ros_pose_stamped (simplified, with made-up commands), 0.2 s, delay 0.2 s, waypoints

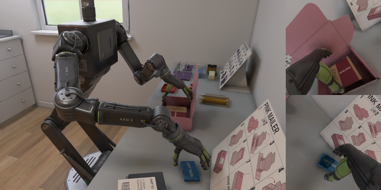R 587 -357 44, 2 0 -100, 95 32 2, 81, tips 15 -1 124, 21 95 125, 4 95 125, -12 96 122, -28 96 106. L 475 -9 110, 5 0 -100, -99 -13 -5, 96, tips 15 19 119, 21 -113 120, 4 -113 121, -12 -114 118, -28 -110 99. Base. Camera 617 -973 590, -29 86 -42, 95 31 -1
right_pose: {position: {x: 0.5867, y: -0.3574, z: 0.0438}, orientation: {x: 0.583, y: 0.812, z: 0.007, w: 0.008}}
right_gripper: {position: 0.0809}
right_thumb: {thumb_x: 0.0153, thumb_y: -0.0011, thumb_z: 0.1243}
right_index: {index_x: 0.0208, index_y: 0.0946, index_z: 0.1253}
right_middle: {middle_x: 0.0042, middle_y: 0.0949, middle_z: 0.1252}
right_ring: {ring_x: -0.0124, ring_y: 0.0959, ring_z: 0.1216}
right_little: {little_x: -0.0275, little_y: 0.0962, little_z: 0.1064}
left_pose: {position: {x: 0.4752, y: -0.0091, z: 0.1096}, orientation: {x: -0.751, y: 0.660, z: -0.018, w: 0.016}}
left_gripper: {position: 0.0960}
left_thumb: {thumb_x: 0.0150, thumb_y: 0.0194, thumb_z: 0.1192}
left_index: {index_x: 0.0208, index_y: -0.1130, index_z: 0.1200}
left_middle: {middle_x: 0.0043, middle_y: -0.1131, middle_z: 0.1212}
left_ring: {ring_x: -0.0123, ring_y: -0.1136, ring_z: 0.1178}
left_little: {little_x: -0.0275, little_y: -0.1095, little_z: 0.0986}
base: {forward: 0.0000, left: 0.0000, turn_left: 0.000}

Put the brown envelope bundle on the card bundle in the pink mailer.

right_pose: {position: {x: 0.5867, y: -0.3574, z: 0.0158}, orientation: {x: 0.586, y: 0.811, z: 0.008, w: 0.006}}
right_gripper: {position: 0.0805}
right_thumb: {thumb_x: 0.0153, thumb_y: -0.0010, thumb_z: 0.1248}
right_index: {index_x: 0.0215, index_y: 0.0950, index_z: 0.1253}
right_middle: {middle_x: 0.0042, middle_y: 0.0951, middle_z: 0.1252}
right_ring: {ring_x: -0.0125, ring_y: 0.0958, ring_z: 0.1216}
right_little: {little_x: -0.0278, little_y: 0.0968, little_z: 0.1063}
left_pose: {position: {x: 0.4757, y: -0.0096, z: 0.1097}, orientation: {x: -0.750, y: 0.661, z: -0.019, w: 0.014}}
left_thumb: {thumb_x: 0.0142, thumb_y: 0.0194, thumb_z: 0.1187}
left_index: {index_x: 0.0207, index_y: -0.1137, index_z: 0.1202}
left_middle: {middle_x: 0.0043, middle_y: -0.1143, middle_z: 0.1214}
left_ring: {ring_x: -0.0122, ring_y: -0.1136, ring_z: 0.1177}
left_little: {little_x: -0.0281, little_y: -0.1108, little_z: 0.0975}
base: {forward: -0.0003, left: -0.0003, turn_left: 0.000}
